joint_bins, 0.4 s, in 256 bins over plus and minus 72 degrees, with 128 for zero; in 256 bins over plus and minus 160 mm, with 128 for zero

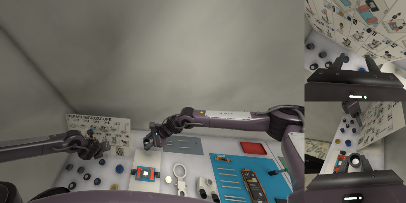R joints 78 32 -110 103 -32 10 -128, 373 62 228, -17 65 -74, 97 26 0, 37. L joints 60 78 -108 123 -38 -46 -38, 340 323 154, 31 15 -94, 42 -91 0, 66. Torso joints 946. Base. Head 5 48. Camera 135 9 835, 67 6 -74, 9 -100 0

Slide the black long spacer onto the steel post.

119 123 124 116 134 129 120 64 128 128 128 128 128 128 128 153 128 128 128 128 128 128
